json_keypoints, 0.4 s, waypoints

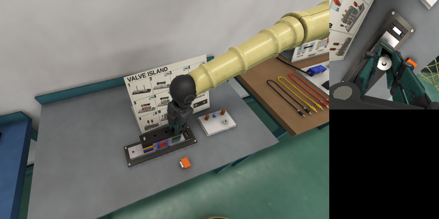R 638 -311 988, 1 0 -100, -96 27 -1, 22. Base. Camera 527 -21 1544, 30 -49 -82, -85 -53 2
{"arm": {"points": [637.2, -311.1, 1108.1, 658.4, -316.9, 988.3, 617.8, -305.4, 988.0]}, "base": [0.0, 0.0, 0.000]}

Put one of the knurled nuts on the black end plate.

{"arm": {"points": [637.2, -312.5, 1106.8, 647.5, -315.4, 986.9, 628.7, -308.4, 986.8]}}
